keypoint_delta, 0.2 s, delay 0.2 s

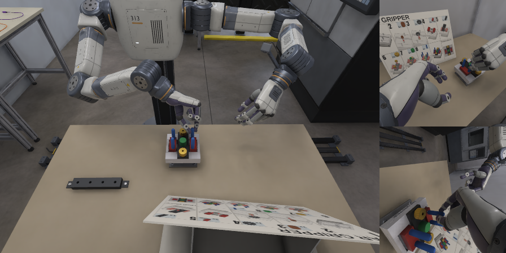R 16 481 423, 22 80 -56, 93 -1 36, 1, tips 16 35 124, 16 56 125, 7 45 63, -10 43 56, -22 42 51. L 174 441 455, -56 82 14, 23 0 97, 32, tips 15 -23 124, 24 -71 125, 6 -71 125, -10 -40 66, -21 -39 59. Camera 607, 1 74 67, 100 -1 0

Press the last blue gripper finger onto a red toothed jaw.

R499512500504499501496499498t505534484i507468482m500500499r500500499l500500499 L500500500499500496501500504t500500500i500499500m500500500l500500500
